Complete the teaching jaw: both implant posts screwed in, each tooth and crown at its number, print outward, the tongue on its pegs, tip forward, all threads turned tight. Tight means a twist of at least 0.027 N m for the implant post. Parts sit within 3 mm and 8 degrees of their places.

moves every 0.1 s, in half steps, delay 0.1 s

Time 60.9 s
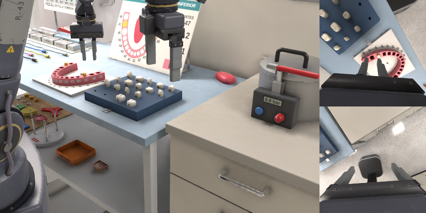C525 R500565436500600500541500409110e457485373 L437600567500600500400500491025e369522531

L591498400499438498500
L589500401499438498500
L590502403499440498500
L588512403500446500500
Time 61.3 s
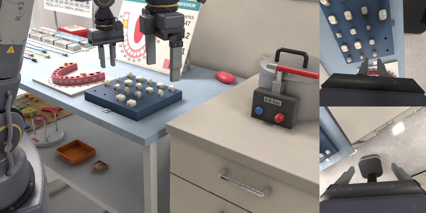C525 R500565435500600500541500409110e457485373 L458600545500600501417500445025e382519529

L578528416500458500500e576518493
L554552439500474500500
L525566469
L507562489
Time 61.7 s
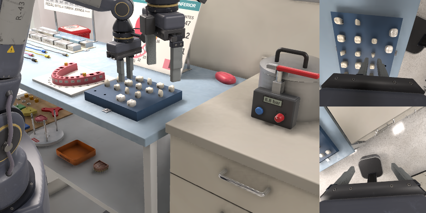C525 R501565435500600501541501409110e457485373 L472608530499600501433500426025e398522527

L500544496499500498500
L499522498
hold
hold
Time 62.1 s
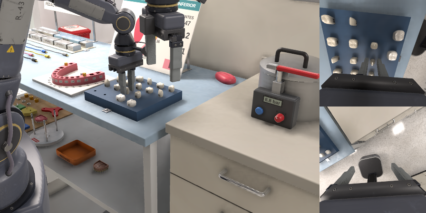C525 R500565435500600500541500409110e457485373 L473616529500600500433500426025e401526529

hold
hold
hold
L498500501
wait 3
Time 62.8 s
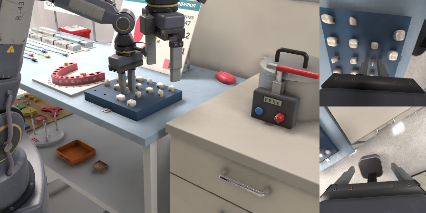C525 R500565435500600500541501409110e457485373 L473616530500600500433500426025e401526529

L497500499
L497502499500500500475
L497502499
hold
hold
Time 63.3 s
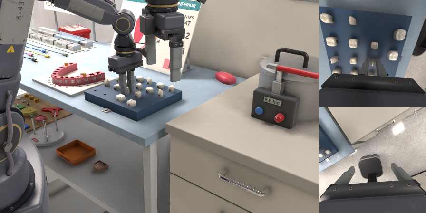C525 R500565435500600500541501409110e457485373 L473617530500600500433500426014e401526529

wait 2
L499494498
L499468498
L496436500
L476408511500498500500e462458489
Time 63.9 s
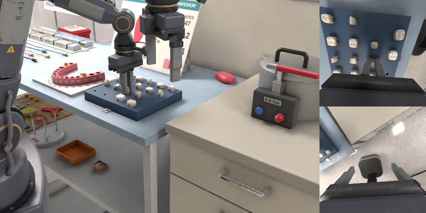C525 R501565435500600500541500409110e457485373 L473615530500600500433500426013e400525528

L450400525500496500500e440452488
L418426543500494500500
L397458555500492500500
L384484562498492501500
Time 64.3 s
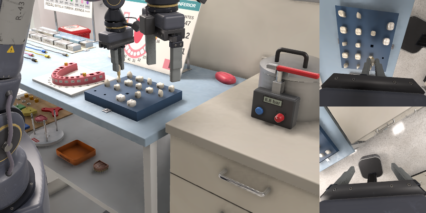C525 R500565435500600500541501409110e457485373 L463597535501600501435501424013e388515525

L381494563499492503500
L381498563501492502500e421480482
L384498562500490500500e427484480
L381500563500490500500e432484478
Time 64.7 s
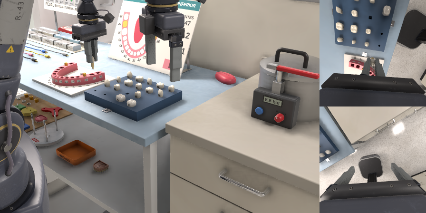C525 R500565435500600500541501409110e457485373 L440595548500600500440500420013e370509522

L384502562500492500500e443488478
L391518557501492502500e453498488
L402534551
L433546533500496500500
